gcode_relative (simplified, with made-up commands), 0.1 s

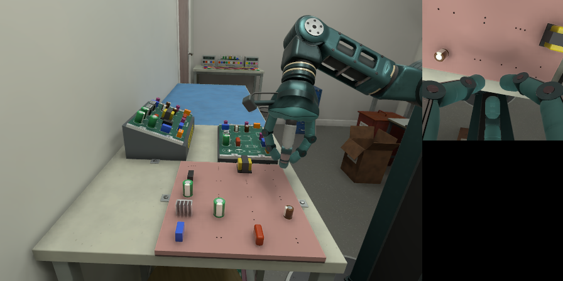R 366 -110 871, -1 -1 -100, -68 -74 1, 22, tips 0 -19 152, 16 9 152, -17 10 152. Base. Camera 696 234 1100, -38 -83 -40, -91 41 3

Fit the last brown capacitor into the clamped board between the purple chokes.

G91 G1 X8.7 Y18.8 Z-5.5 A-0.1 B0.0 C1.7 S21.8
